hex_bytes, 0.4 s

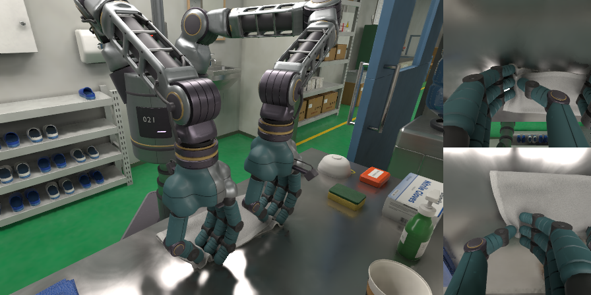R -41 462 436, 2 100 -2, 76 0 65, 6, tips 0 -16 228, 37 17 232, 0 18 233, -37 19 232. L 130 462 573, 0 100 1, -76 0 -65, 5, tips 0 15 228, 37 -17 233, 0 -18 232, -37 -17 233. Camera 493, 0 42 91, 100 -1 0

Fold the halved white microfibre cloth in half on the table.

8058257F6800800800FFF8008237F78007DD7FB8007DF7FD8007E48007FA816803800800800FFF8007DF7FF80081B7F480081D7FF80081F7FD
